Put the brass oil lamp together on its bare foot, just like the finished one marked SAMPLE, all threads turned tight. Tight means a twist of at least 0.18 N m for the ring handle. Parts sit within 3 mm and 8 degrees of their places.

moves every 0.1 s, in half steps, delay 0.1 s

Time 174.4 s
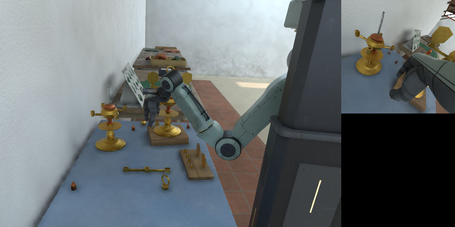C520 R484612515488599502462493592025t519524649i520584650m507552590r487549579e571616470

R589554496506484480500t500504499i501490498m500500499r500500499
R589554498506484480500t500501500i500498500m500501500r500500501
R589554496508484480500t500504500
R587552495508486480500t500504501r500500501
R578548494509488482500t501508498i501493498m500500499r500500498
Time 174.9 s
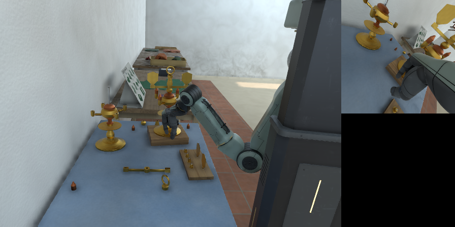C520 R510626514505599509447495585019t520529649i521580650m508553589r487549580e593624464

R567542497507490486500t500502500i499500500m501500500r500500499
R553532498506492489500i499501500m500500501
R536522499504494491500i499504501m500500501r500500501
R518512498
hold
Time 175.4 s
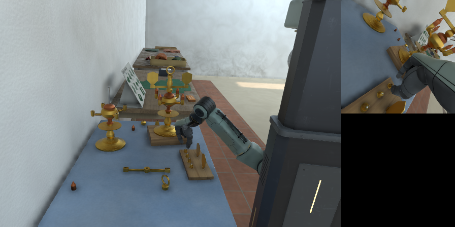C520 R525635514514598515440496580016t520532649i520580650m508553590r487549579e607627460

hold
R500500500
R500502500t500503500i500498500
R500512500t500506500i501495500
R502520498t500506500i501494500
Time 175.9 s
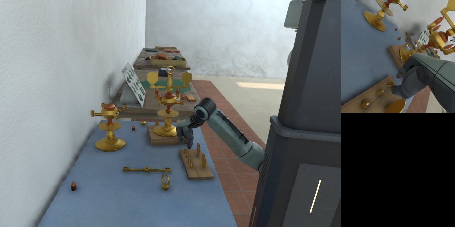C520 R525637514514598515440496580013t520534649i521579650m508553590r487549580e607627460

R502526498t500505500i501494500
R500526500t499505500i500495500
R500520500t499504500i500495500
R500512500t499505500i500495500
R500506500t500505500i501494500
